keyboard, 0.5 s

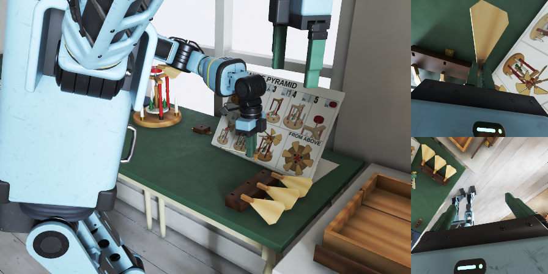R 146 157 621, 0 100 0, 25 0 -97, 110. L 144 530 1068, 6 100 -3, 55 0 84, 9. Base. Camera 613, 0 41 91, 100 0 0

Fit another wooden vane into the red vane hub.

L> a74 r51 w97 q24 x9
